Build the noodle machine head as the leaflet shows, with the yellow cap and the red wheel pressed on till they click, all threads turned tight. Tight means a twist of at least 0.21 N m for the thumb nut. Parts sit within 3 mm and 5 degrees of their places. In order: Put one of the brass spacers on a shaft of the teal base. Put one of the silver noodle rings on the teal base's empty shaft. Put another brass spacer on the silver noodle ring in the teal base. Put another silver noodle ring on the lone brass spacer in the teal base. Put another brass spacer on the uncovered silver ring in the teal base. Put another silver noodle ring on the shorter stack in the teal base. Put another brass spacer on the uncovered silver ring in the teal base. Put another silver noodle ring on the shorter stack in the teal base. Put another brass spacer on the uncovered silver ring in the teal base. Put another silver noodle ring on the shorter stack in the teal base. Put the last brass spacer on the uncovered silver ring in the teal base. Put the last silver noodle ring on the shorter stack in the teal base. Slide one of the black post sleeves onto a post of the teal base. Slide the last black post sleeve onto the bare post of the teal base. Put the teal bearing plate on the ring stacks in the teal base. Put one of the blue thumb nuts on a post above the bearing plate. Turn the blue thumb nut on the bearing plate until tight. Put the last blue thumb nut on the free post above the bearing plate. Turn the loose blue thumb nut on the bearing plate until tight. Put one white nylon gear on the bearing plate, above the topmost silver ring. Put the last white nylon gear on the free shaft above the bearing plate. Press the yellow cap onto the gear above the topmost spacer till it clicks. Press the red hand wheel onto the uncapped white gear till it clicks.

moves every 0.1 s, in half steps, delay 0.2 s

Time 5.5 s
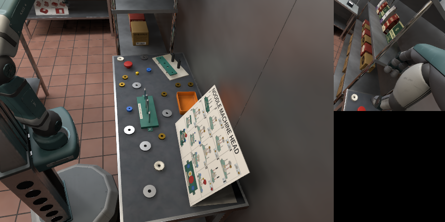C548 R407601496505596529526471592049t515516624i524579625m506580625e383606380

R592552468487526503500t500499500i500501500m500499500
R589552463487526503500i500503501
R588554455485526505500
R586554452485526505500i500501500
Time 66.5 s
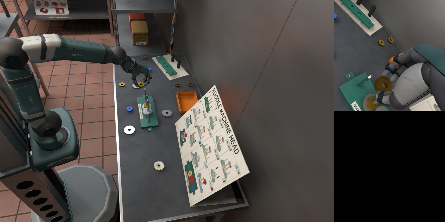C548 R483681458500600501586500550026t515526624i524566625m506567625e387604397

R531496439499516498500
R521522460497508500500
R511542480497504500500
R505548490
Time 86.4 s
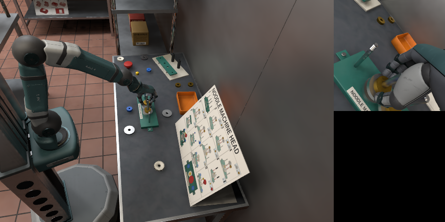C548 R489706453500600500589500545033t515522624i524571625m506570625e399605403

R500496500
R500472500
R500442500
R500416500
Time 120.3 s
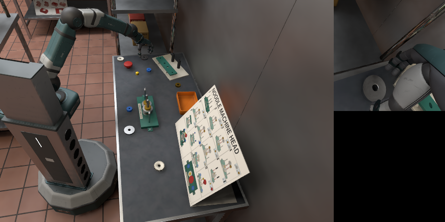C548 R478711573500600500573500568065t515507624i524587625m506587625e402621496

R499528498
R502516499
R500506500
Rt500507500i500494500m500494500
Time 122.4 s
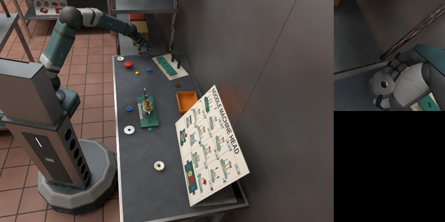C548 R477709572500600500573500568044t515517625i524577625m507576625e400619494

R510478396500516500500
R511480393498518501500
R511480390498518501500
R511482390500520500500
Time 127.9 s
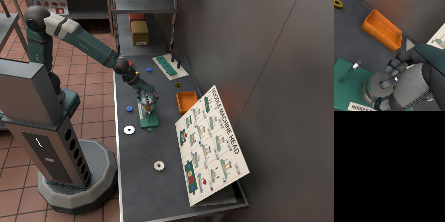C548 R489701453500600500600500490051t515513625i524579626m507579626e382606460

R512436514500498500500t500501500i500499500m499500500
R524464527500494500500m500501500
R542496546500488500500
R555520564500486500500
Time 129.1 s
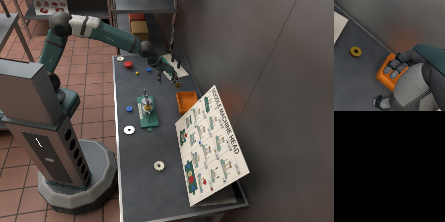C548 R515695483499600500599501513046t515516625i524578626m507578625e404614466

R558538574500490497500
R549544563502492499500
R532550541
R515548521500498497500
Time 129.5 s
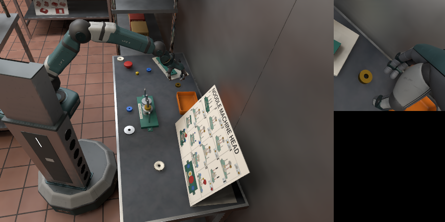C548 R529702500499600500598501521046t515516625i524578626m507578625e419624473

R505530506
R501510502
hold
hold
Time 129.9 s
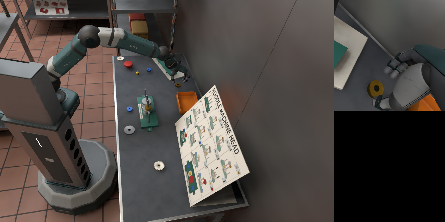C548 R534711506500600500597500524046t515516625i524578626m507578625e425631476

R500512500
R499526498
R499530498
R498526501
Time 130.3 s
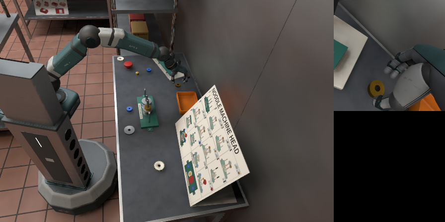C548 R533712506500600500597500523046t515516625i524578626m507578625e425631476

R498516501
hold
Rt500506500i500494500m500494501
Rt500512500i500487500m500488500
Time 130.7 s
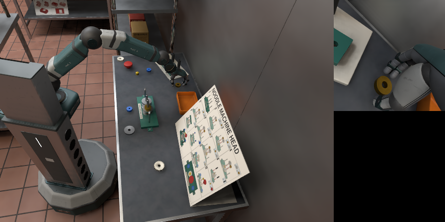C548 R533717506500600500597500523047t515516625i524578626m507578625e426632476

Rt500512500i500487500m500488500
Rt500507500i500493500m500494500
R502504499500500500500t500502499m500500499
Rt501508498i499496499m500498499
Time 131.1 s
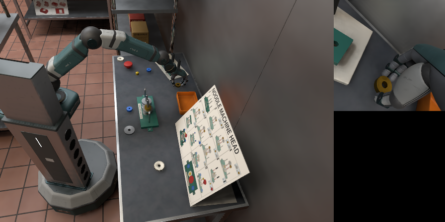C548 R533717506500600500597500523029t515523625i524567626m507568625e426632476

Rt501514496i499493498m500495498
Rt501518495i498492497m499493497
hold
Rt502516496i498490497m500492497
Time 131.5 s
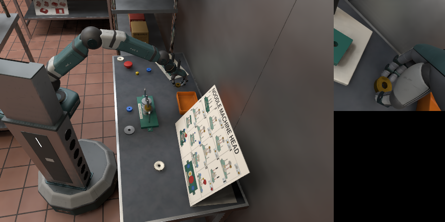C548 R533717506500600500597500523027t515524624i524566626m507567625e426632476

Rm500492498
hold
hold
R499476498
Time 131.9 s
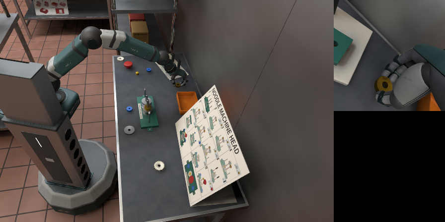C548 R533718506500600500597500523026t515525624i524566625m506567625e426632476

R497448497
R488432486500502500500
R474432473500504500500
R458444452500506500500
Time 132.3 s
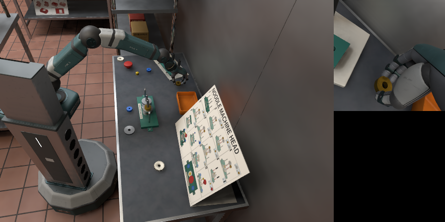C548 R533712505500600500597500523026t515525624i524566625m506567625e425630476

R444458435500510500500
R436466426500512500500
R435468421498512501500
R435470421500512503500
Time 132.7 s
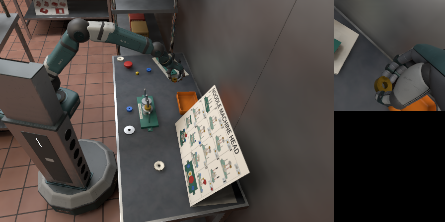C548 R525700496501600500598499518026t515525624i524566625m506567625e414620471

R435470421500512503500
R435470419498514501500
R435470419498514501500
R435468419498516501500
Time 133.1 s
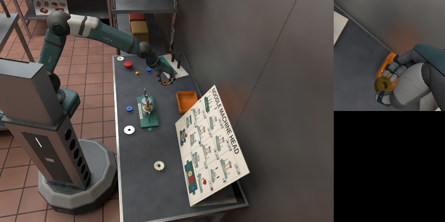C548 R510693479501600500600499509026t515525624i524566625m506567625e399611465

R436470420500516503500
R443476428500516503500
R453484440498514501500
R469504458498508501500
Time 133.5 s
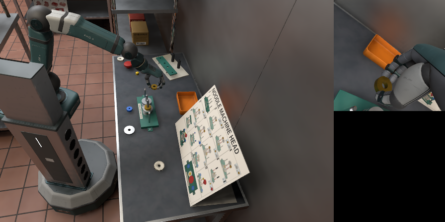C548 R496687462501600500600500497026t515525624i524566625m506567625e383606461

R485520476498504501500
R495518488
hold
hold
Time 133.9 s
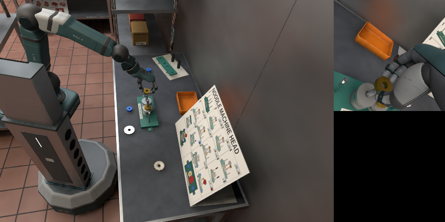C548 R489687454500600500600500491026t515525624i524566625m506567625e377605460

hold
R501506502
R501512502
R501514502
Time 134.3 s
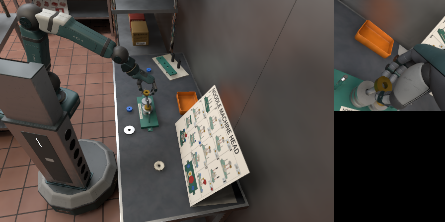C548 R489688453500600500600500490026t515525624i524566625m506567625e377605460

R501518502
R500530500
R498540501t501516496i499491498
R500542500
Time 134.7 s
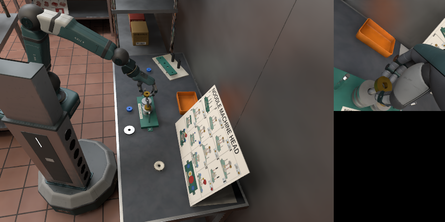C548 R489691453500600500600500491026t515525624i524566625m506567625e379605460

R500538500
R500522500
hold
hold
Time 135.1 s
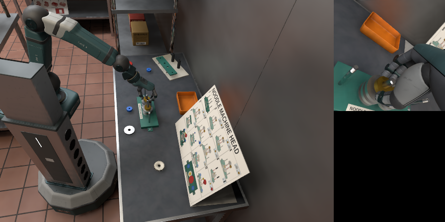C548 R489700453500600500600500491026t515525624i524566626m506567625e382606460

Rt501512497i499493498m500494498
Rt500504499i500498499m500498499
Rt500499500i500501500m500501500
Rt500497500i500503500m500503500
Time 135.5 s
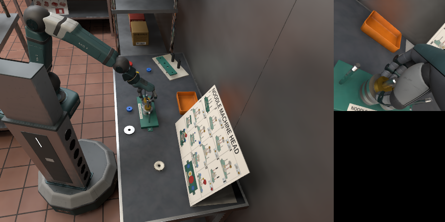C548 R489701453500600500600500491027t514525624i525566626m506567625e383606460

Rt500496500i500505500m500505500
Rt501494500i499509500m500507500
Rt501497500i499506500m500505500
hold
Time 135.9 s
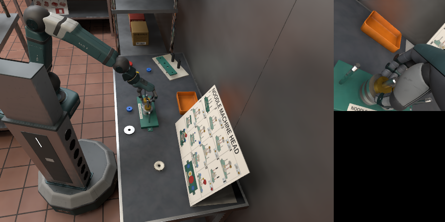C548 R489701453500600500600500491035t514521624i525570626m506571625e383606460

R500496500
R500476500
R500450500t500495500i500506500m500506500
R499428498t500488500i500512500m500512500
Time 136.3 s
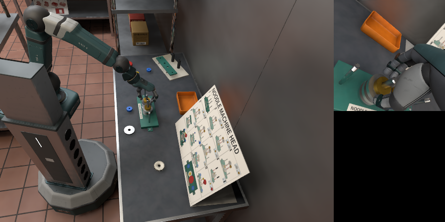C548 R489700453500600500600500491041t515519624i524575626m506575625e382606460

R496422493500502500500
R489438478500506500500
R480464462500510500500
R472496443500514500500
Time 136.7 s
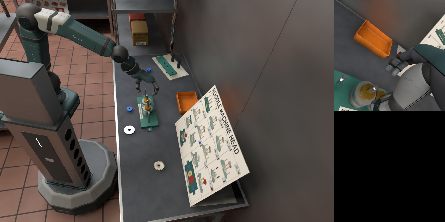C548 R488685452500600500599500489063t515508624i524586626m506586625e376605460

R466520427500518500500
R463540421498520501500
R460552421498520501500
R460558421498520501500
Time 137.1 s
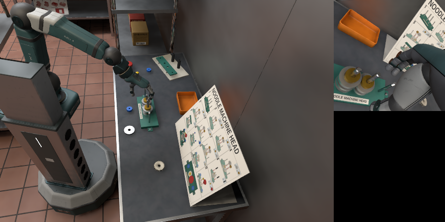C548 R482685439500600500597500478065t515507624i524587626m506587625e371604460

R462560422498520501500
R464564425500518500500
R469570434500516500500
R478564456500510500500
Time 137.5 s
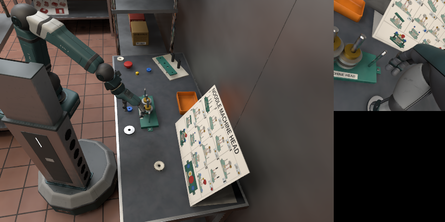C548 R474698423500600500593500464065t515507624i524587626m506587625e372604458

R488554476498504501500
R494532490
hold
hold
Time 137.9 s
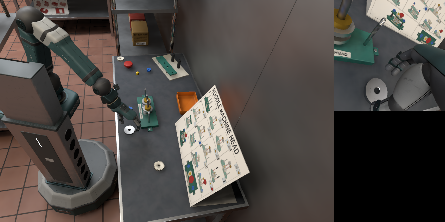C548 R470711416499600500591501458065t515507624i524587626m506587625e378605455

hold
R500512497500502500500
R497526497
R497530497
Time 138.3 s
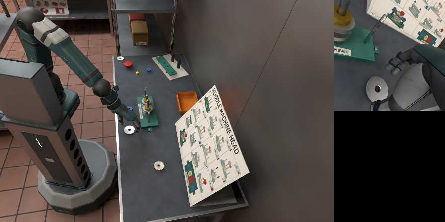C548 R470712415500600500590500457065t515507624i524587626m506587625e379606454

R499526498
R498516501
hold
R498502501
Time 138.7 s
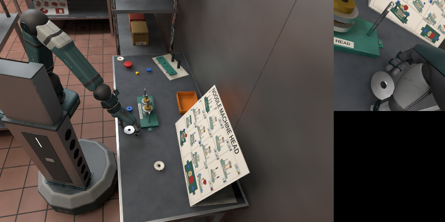C548 R470718415499600500590500457065t515507624i524587626m506586625e382606453

R500502500500500500500t500508500i500495500m500494500
Rt500514500i500489500m500488500
Rt500513500i500489500m500488500
Rt500501500i500497500m500497500
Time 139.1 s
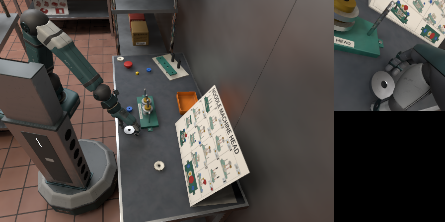C548 R470718415500600500590500457059t515510624i524584626m506584625e383606453

Rt501504500i500499500m500500499
Rt501510498i499497499m500498499
Rt501515498i499495499m500495499
hold
Rt501515498i500491499m500492499
hold
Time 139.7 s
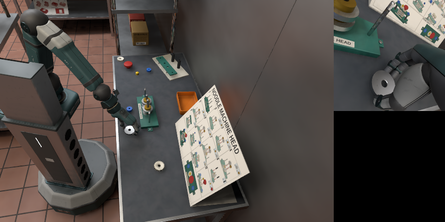C548 R470718415500600500590500457045t515518624i523579625m506577625e383606453

Ri499490499m500492498
R500498500i499491499
R500474500
R503444503
R512420516500496500500
R525408532500490500500
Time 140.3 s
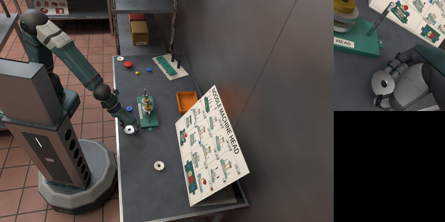C548 R470716415500600500590500457044t515518624i524578625m506576625e381606453

R539414548500486500500
R548424562500482500500
R553430568500480500500
R553432571500482500500
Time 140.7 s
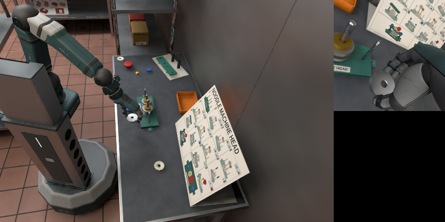C548 R475697421500600500593500463044t515518624i524577625m506576625e373605458

R550434570502482499500
R546444563502484499500
R533474548502490499500
R522506531502494499500
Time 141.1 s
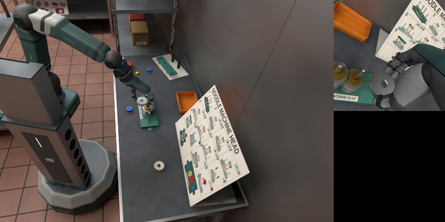C548 R485682435500600500597500477044t515518624i524577625m506576625e374605459

R512532516500496500500
R504546507
R500532503
hold
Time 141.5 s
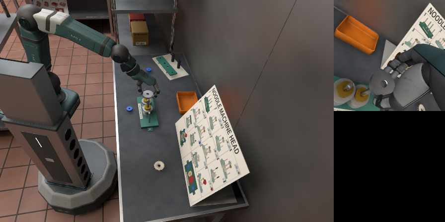C548 R491682442500600500598500482044t515518624i524577625m506576625e378605459

hold
R500500500
hold
R500506497
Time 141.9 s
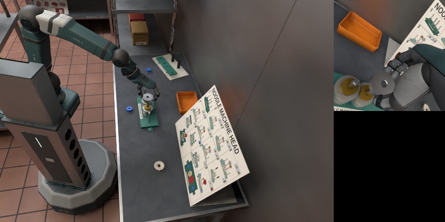C548 R490686442500600500598500483044t515518624i524577625m506576625e379605459

R500510497
R502516499
R500520500
R500532500
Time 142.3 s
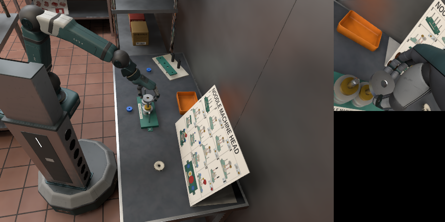C548 R491688442500600500598500482044t515518624i524577625m506576625e380605459

R500546500t501517497
R500548500
R500542500
R500524500
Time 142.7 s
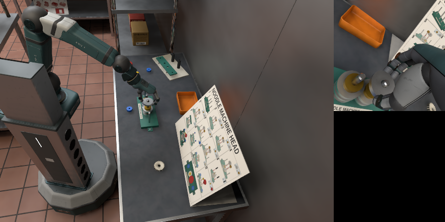C548 R491695442500600500598500482044t515518624i524577625m506576625e383606458

hold
hold
Rt501513498i499494499m500495499
R500500500t500504500i500498500m500498500
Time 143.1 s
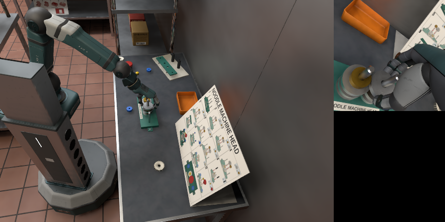C548 R491701442500600500598500482044t515518624i524577625m506576625e385607458

Rt500499500i500501500m500501500
Rt500497500i500503500m500503500
Rt500495500i500505500m500505500
Rt500493500i500506500m500507500
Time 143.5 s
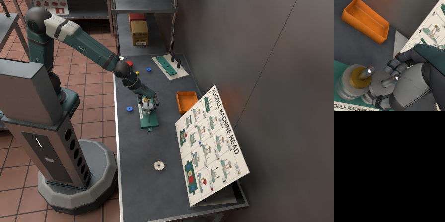C548 R491701442500600500598500482046t515516625i524578625m506577625e385607458

Rt500495500i500503500m500504500
Rt500498500
R500494500t501508500i500494500m500494501
R500470500t501512500i500488500m500488501
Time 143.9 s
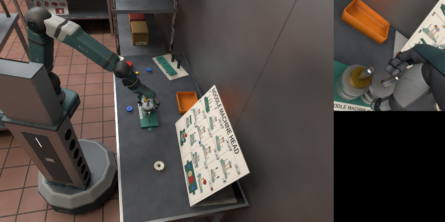C548 R491701442500600500598500482059t515510625i524584625m506583625e385607458

R500444500t500511500i500488500m500489500
R501426504t500504499i499498500m500498499
R505424512500498500500t500503500i500497500m500498500
R512444529500494500500t500503499m500497499
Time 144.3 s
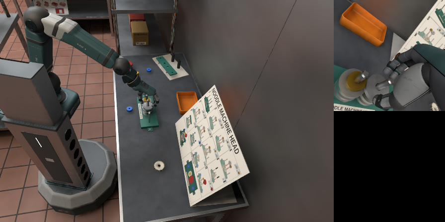C548 R491694442500600500598500482039t515520625i524573625m506573626e382606458

R523470551500488500500t500509499i500494499m500493499
R534492576500482500500t500502500i500498500m500499500
R541504597500480500500t500498500i500501500
R545508604500478500500
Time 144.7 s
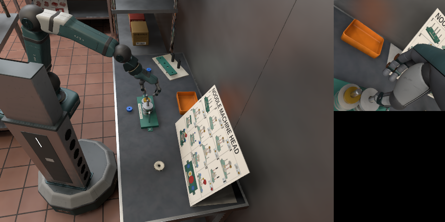C548 R493682448500600500599500487030t515525624i524570625m506569625e380605459

R543510605500478500500
R545508607502480499500
R544508610502480499500
R542508609502482499500
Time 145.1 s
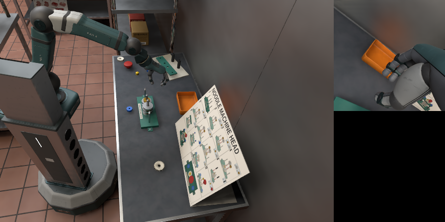C548 R502684469500600499600501504033t515523624i524571625m506570625e389608462

R542510607502482499500
R543508608502482499500
R543508608502484499500
R542508607502484499500
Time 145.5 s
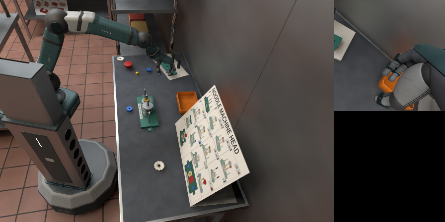C548 R512685491500600500598500518033t515523624i524571625m506570625e400612468

R543508605502484499500
R543510605502486499500
R543510605502486499500
R542508604502486499500
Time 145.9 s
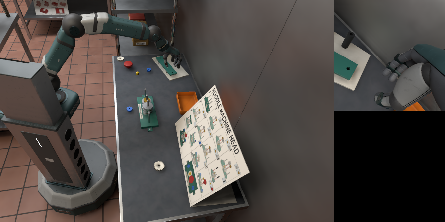C548 R521687514500600500595500530033t515523624i524571625m506570625e412620476

R541510602502488499500
R538516594502490499500
R533522578502492499500
R522536550
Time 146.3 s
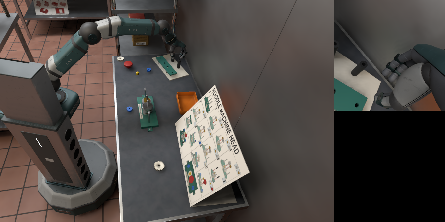C548 R531688536499600500592501539033t515523624i524571625m506570625e424634487

R509542526502498499500
R504528510
hold
hold
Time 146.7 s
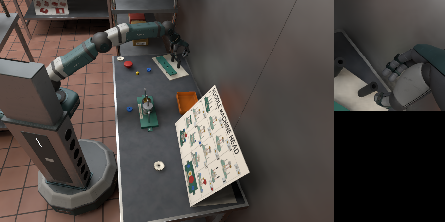C548 R536696548499600500590500543033t515523624i524571625m506570625e432648494

hold
R497514503500498500500
R497528505
R498536504
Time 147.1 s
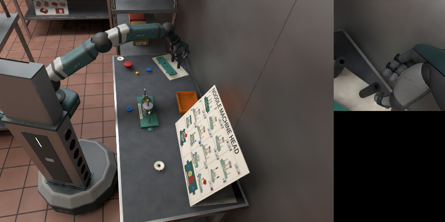C548 R536697548500600500590500543033t515523624i524571625m506570625e432648494

R500538500
R500536500
R500532500
R500518500
